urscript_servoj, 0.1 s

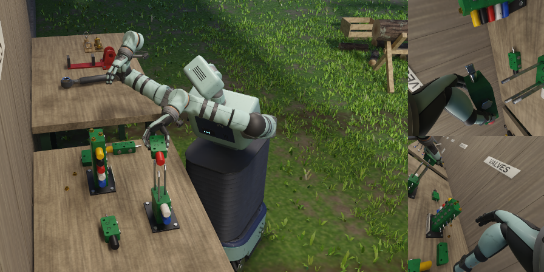R joints 145 119 -52 120 141 -117 76, 424 -360 321, 33 0 -94, 94 0 33, 81, tips 12 -11 103, 20 89 104, 6 90 106. L joints 141 45 -75 80 81 -91 24, 725 40 291, 69 54 -48, -62 78 -1, 46, tips 13 -11 105, 21 -69 105, 7 -69 105. Torso joints 42. Base. Camera 1904 800 1157, -77 -38 -51, -47 88 4
servoj([2.5229, 2.0826, -0.9046, 2.0909, 2.4659, -2.0381, 1.3328]) # right
rq_move(0) # right
set_thumb([0.012, -0.011, 0.103]) # right
set_index([0.020, 0.089, 0.104]) # right
set_middle([0.006, 0.090, 0.106]) # right
servoj([2.4630, 0.7855, -1.3159, 1.3999, 1.4099, -1.5825, 0.4129]) # left
rq_move(110) # left
set_thumb([0.013, -0.011, 0.105]) # left
set_index([0.021, -0.069, 0.105]) # left
set_middle([0.007, -0.069, 0.105]) # left
set_torso([0.042])
set_base([0.000, 0.000, 0.0000])

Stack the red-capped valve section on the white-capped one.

servoj([2.5234, 2.0860, -0.9052, 2.0930, 2.4671, -2.0368, 1.3315]) # right
set_thumb([0.013, -0.011, 0.103]) # right
set_middle([0.006, 0.090, 0.105]) # right
servoj([2.4420, 0.7755, -1.3395, 1.3615, 1.3758, -1.5993, 0.4402]) # left
rq_move(157) # left
set_thumb([0.011, -0.044, 0.095]) # left
set_index([0.019, -0.052, 0.103]) # left
set_middle([0.005, -0.052, 0.101]) # left
set_base([0.000, 0.000, 0.0001])
